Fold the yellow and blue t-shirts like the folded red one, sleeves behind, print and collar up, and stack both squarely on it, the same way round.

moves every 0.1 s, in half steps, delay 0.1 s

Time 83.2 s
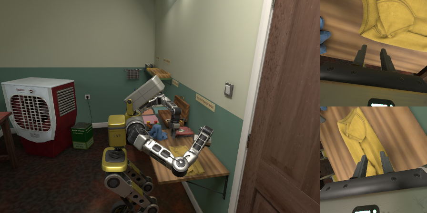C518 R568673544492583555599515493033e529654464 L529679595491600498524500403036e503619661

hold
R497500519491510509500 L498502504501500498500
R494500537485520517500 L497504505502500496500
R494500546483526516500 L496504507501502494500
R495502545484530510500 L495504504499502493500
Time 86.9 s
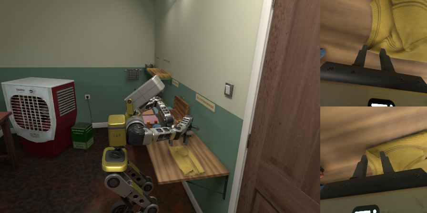C518 R556701608492599493520495402033e529645547 L527701604510599497521495402033e494629671

R498524504 L499524502
hold
hold
R500500500 L500500500
hold
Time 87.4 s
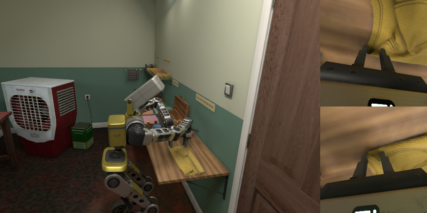C518 R556705609492599493520495402033e527647548 L527705604510599497521495402033e495632671

R500502500 L500502500
R500508500 L500506500
R498516499 L500508500
R498518499 L500508500
R501516498501500498497 L500506500
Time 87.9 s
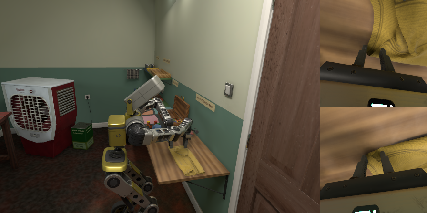C518 R556707608492599493520495402033e527648548 L527706604510599497521495402033e495632670

R501518498500500500508 L502506501
R498520499 L503508499
hold
R500516500
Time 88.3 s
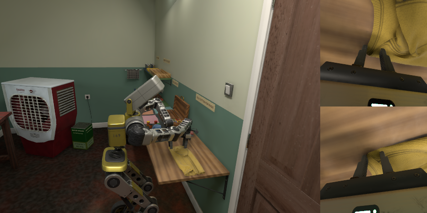C518 R556707608493600493520494402032e526648548 L527707604510599497521495402033e495633670

hold
L502506501
hold
R500514500502500501495 L500506500500500500493
R499514497 L501506498
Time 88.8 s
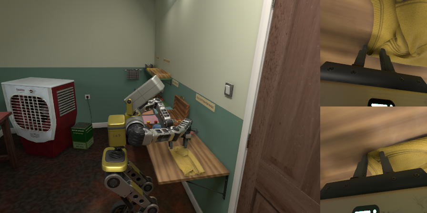C518 R556707608493600493520494402032e526648549 L527707604510599497521495402033e495633670

R499514497501500503495 L501506498500500500497
R500514496501500503500 L501506498
R499516497502500501495 L501506498501500503495
R500516496 L502508496
